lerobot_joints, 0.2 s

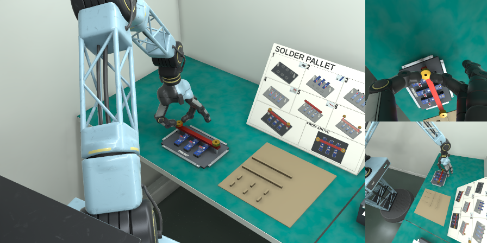R joints -37 50 -17 91 15 39 50, 738 299 53, 5 -4 -100, 81 -59 7, 17, tips 0 -22 159, 30 95 176, 0 18 160, -30 95 176. Torso joints 498. Camera -319 -404 1022, 67 43 -61, 50 -86 -6
{"j1.pos": -36.9, "j2.pos": 49.8, "j3.pos": -17.3, "j4.pos": 91.3, "j5.pos": 15.3, "j6.pos": 39.5, "j7.pos": 50.0, "grip.pos": 11, "thumb_x.pos": 0.0, "thumb_y.pos": -22.1, "thumb_z.pos": 158.5, "index_x.pos": 30.3, "index_y.pos": 95.1, "index_z.pos": 176.0, "middle_x.pos": 0.0, "middle_y.pos": 18.3, "middle_z.pos": 160.5, "ring_x.pos": -30.3, "ring_y.pos": 95.2, "ring_z.pos": 175.8, "t1.pos": 497.5}

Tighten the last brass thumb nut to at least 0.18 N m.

{"j1.pos": -43.2, "j2.pos": 52.4, "j3.pos": -25.6, "j4.pos": 89.8, "j5.pos": 20.3, "j6.pos": 42.8, "j7.pos": 72.2, "grip.pos": 1, "thumb_x.pos": 0.0, "thumb_y.pos": -9.4, "thumb_z.pos": 151.5, "index_x.pos": 30.3, "index_y.pos": 94.9, "index_z.pos": 176.1, "middle_x.pos": 0.0, "middle_y.pos": -0.9, "middle_z.pos": 150.0, "ring_x.pos": -30.3, "ring_y.pos": 95.3, "ring_z.pos": 175.7, "t1.pos": 497.4}
